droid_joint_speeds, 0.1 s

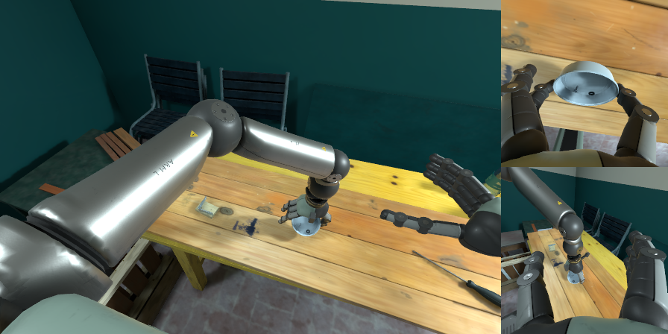R joints -8 53 20 136 -46 10 147, 483 -179 407, 56 81 -15, 82 -53 21, 126, tips 0 -75 145, 23 74 147, 0 74 147, -23 74 147. L joints 90 -2 -120 70 -62 0 -100, 584 -16 71, 15 5 -99, 10 -99 -3, 85, tips 0 54 145, 23 -78 145, 0 -48 147, -23 -80 144. Torso joints 790. Camera 132 24 739, 67 23 -71, 32 -95 0

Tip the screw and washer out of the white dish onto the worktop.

[-0.01, 0.00, 0.01, 0.00, 0.00, 0.00, 0.00, 0.00, 0.000, 0.000, 0.000, 0.000, 0.000, 0.000, 0.000, 0.000, 0.000, 0.000, 0.000, 0.000, -0.02, -0.25, -0.17, 0.14, 0.18, -0.78, 0.25, 0.45, 0.000, -0.014, 0.002, 0.000, 0.000, 0.000, 0.000, 0.016, 0.000, 0.000, 0.000, 0.000, 0.000]
